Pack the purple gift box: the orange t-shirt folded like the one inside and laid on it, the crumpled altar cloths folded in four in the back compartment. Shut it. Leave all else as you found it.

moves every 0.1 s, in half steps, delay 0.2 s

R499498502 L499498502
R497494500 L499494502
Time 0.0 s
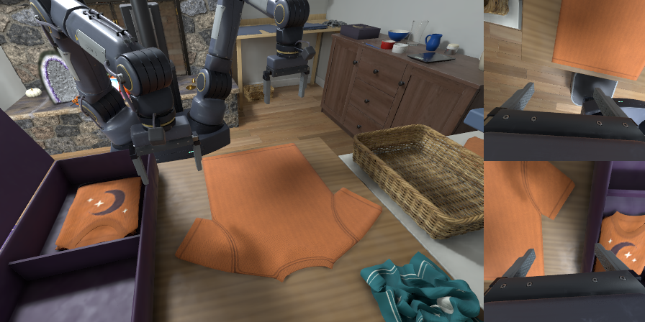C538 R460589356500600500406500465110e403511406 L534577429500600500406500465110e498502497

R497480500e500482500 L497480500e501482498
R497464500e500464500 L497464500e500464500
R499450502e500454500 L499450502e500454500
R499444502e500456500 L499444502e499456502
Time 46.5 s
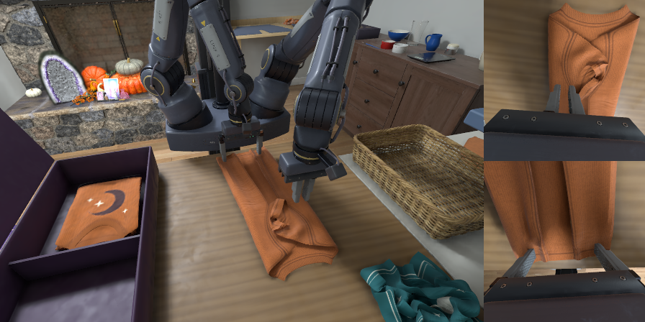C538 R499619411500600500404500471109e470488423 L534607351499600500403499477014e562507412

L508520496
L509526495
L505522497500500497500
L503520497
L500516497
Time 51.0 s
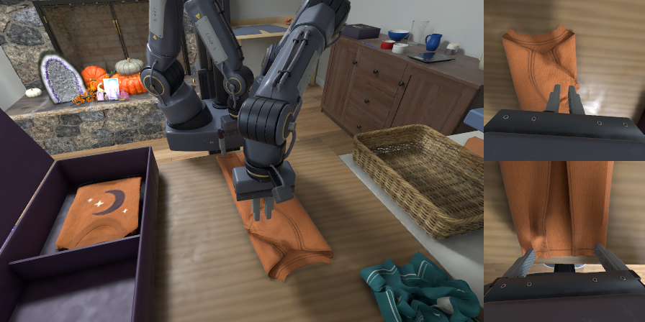C538 R499611410500600500406500466110e462485425 L511603335500600500401500486018e545516400

R497470485500484500500 L528488500500518500500
R495474478500480500483 L530490501500520500500
R488478470500478500500 L532490502500520500500
R486476463500476500474 L533488501498520499504
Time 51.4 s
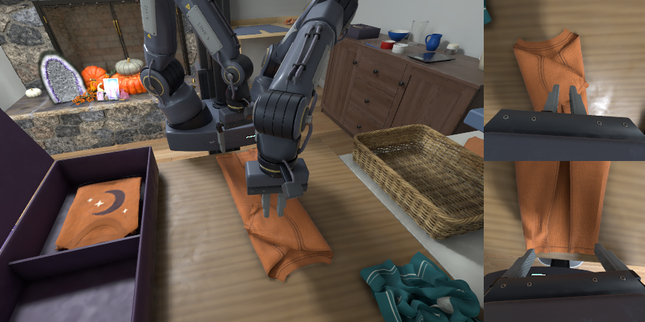C538 R498605407500600500410500456110e455483424 L517601335500600500400500499018e549515402

R484476453500474500500 L532490498498522499500
R481476447500474500488 L530492498500522500506
R479478437500472500500 L532492498500522500500
R477480433498472499491 L531492500500522500500
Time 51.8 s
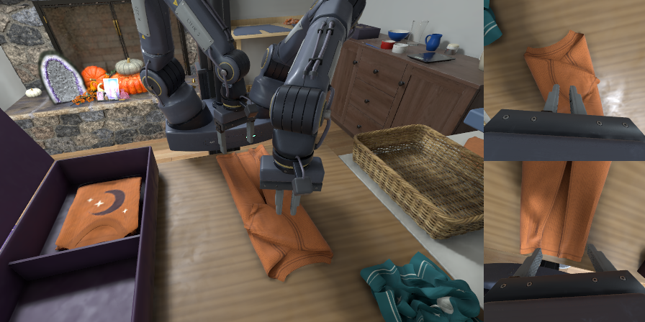C538 R495600397500600501420500440073e448483420 L524599335500600500401500514024e554515403

R477480427498472499500 L530494498500524500500
R476480421499472502490 L528494497500526500503
R478484418499472502500 L525496497500526500500
R480486417500470500490 L524498496500524500500
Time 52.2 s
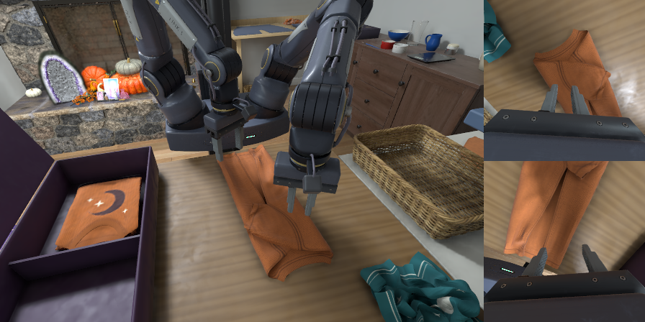C538 R490596381500600500434500425054e442484415 L531598334500600500405500531027e558515404

R484488418500470500500 L521498494500524500500
R490488420499470502490 L518498494500526500503
R499492422497470500500 L516498493499526502500
R504494428498470499496 L513500493499526502500
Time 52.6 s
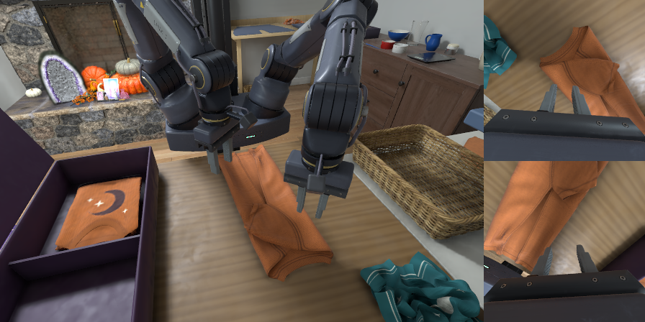C538 R487593364500600501451500413034e441488407 L535597332500600500412500548030e560517404

R510496434498470499500 L512502492499526502500
R518500440498472499500 L512506492499524502500
R521504445500474497500 L511510493499524502500
R524510448500476497500 L511512493499524502500
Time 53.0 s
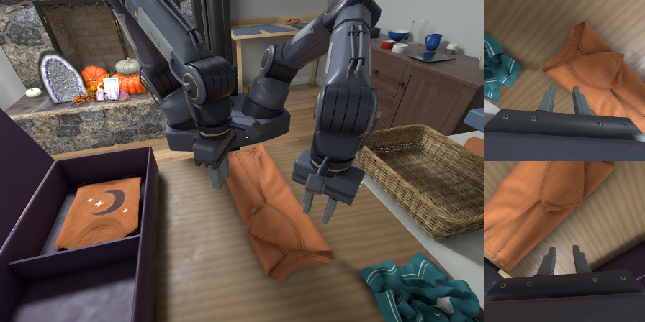C538 R489593349501600500471500404030e443493399 L538598330498600500423499564030e562519403

R523514449500476497500 L509512492496524502500
R527518450500476497500 L509514492496524502500
R526520452498476496500 L508518493499524502500
R528524453498478496500 L508520493499522502500
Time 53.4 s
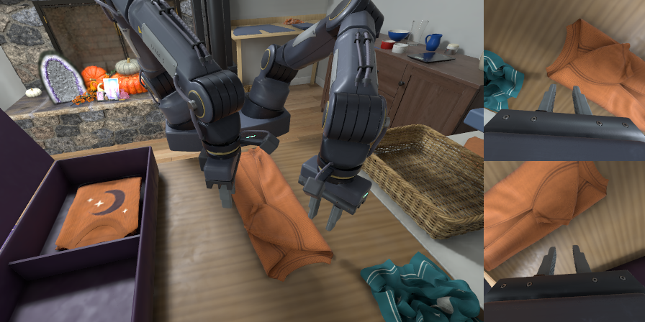C538 R494596338502600501489501401030e446501390 L540601328497600498435499576030e564522402

R529528454497478497500 L508520493499522502500
R531530458498478499500 L508518493499520502500
R533530460500478497500 L505520494499520502500
R532530464500480497500 L503520493499520502500
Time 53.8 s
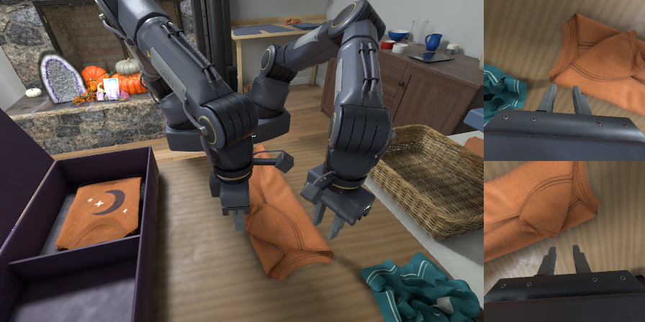C538 R500602328504600501505501400030e451510382 L542606326495600498449499586030e565526400

R530530465498482496500 L503520493499518502500e508530491
R531530468500484497500 L504520495499516502500
R529528470498484499500 L505518497499516502500
R531528474498484499500 L503518497499516502500
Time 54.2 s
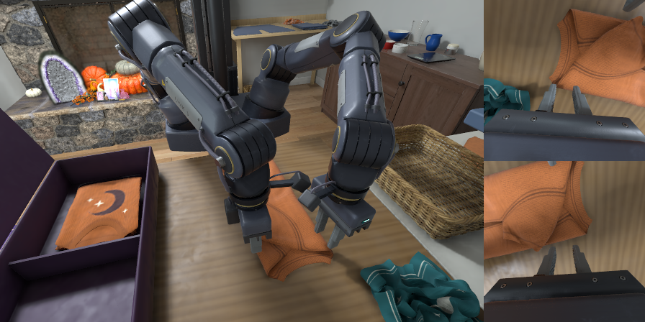C538 R507608320506600502519501402030e457521376 L543610325494600498460499592030e567531399

R529526477498486499500 L501516496499514502500
R525522482500490497500 L501514496499510502500
R514512489500494497500 L501508498500506500500
R505504497
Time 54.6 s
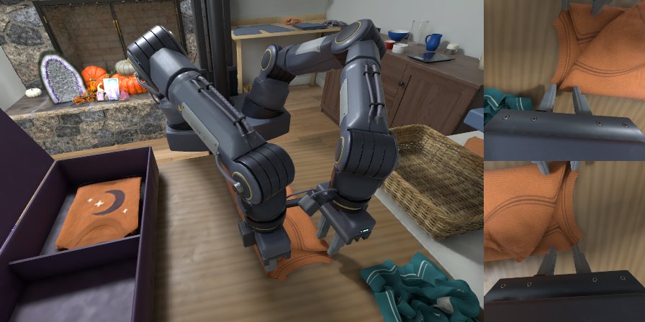C538 R513614315506600502528500404030e463532373 L543614323492600499470499595030e567534398

hold
hold
hold
hold
hold
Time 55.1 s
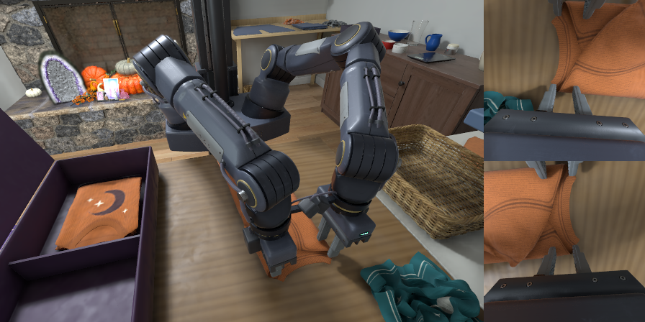C538 R514615314507600502529500404030e463533373 L544614323493600499471499596030e567535397

R497496503 L497498503
hold
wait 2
R499504502 L499502502
R499508502 L499508502
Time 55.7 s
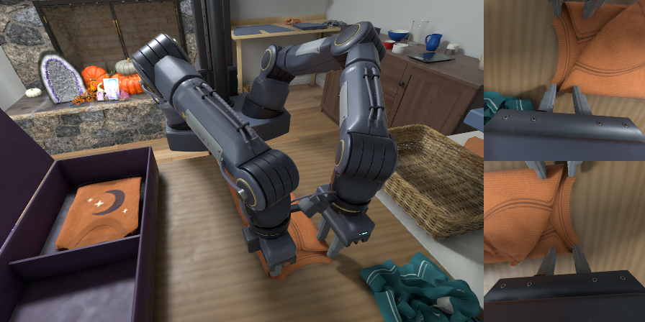C538 R513614314507600502529500404030e463533373 L543614323493600499471499596030e567534398

R497512500 L502512501
R497512500 L502512501
R497512503 L500512503
R497510503 L500510503
